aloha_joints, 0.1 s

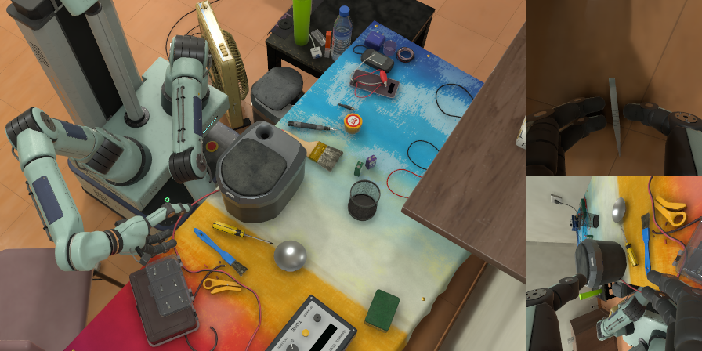R joints 5 2 -22 85 1 113 45, 499 -333 855, 28 77 -57, -20 -54 -82, 97, tips 0 -58 177, 15 64 177, -15 59 179. L joints -53 108 -36 84 -93 -29 8, 459 -73 4, 0 0 -100, 92 39 0, 25, tips 0 25 159, 15 -23 160, -15 -23 160. Torso joints 37. Camera 1104 -688 2341, -30 35 -89, 82 58 -4
[-0.933, 1.878, -0.633, 1.460, -1.630, -0.506, 0.140, 0.16, 0.000, 0.025, 0.159, 0.015, -0.023, 0.160, -0.015, -0.023, 0.160, 0.086, 0.036, -0.384, 1.481, 0.011, 1.967, 0.779, 0.64, 0.000, -0.058, 0.177, 0.015, 0.064, 0.177, -0.015, 0.059, 0.179, 0.037]

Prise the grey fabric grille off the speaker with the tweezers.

[-0.943, 1.887, -0.645, 1.435, -1.651, -0.527, 0.196, 0.17, 0.000, 0.025, 0.159, 0.015, -0.023, 0.160, -0.015, -0.023, 0.160, 0.086, 0.036, -0.384, 1.481, 0.011, 1.967, 0.779, 0.64, 0.000, -0.058, 0.177, 0.015, 0.063, 0.177, -0.015, 0.059, 0.179, 0.037]
